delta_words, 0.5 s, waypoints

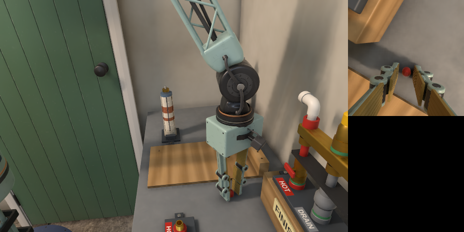R 126 508 483, 0 100 0, -89 0 -46, 32. Base. Camera 534, -4 46 89, 100 9 0

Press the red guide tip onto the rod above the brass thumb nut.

R right 0 close 32 B500500500
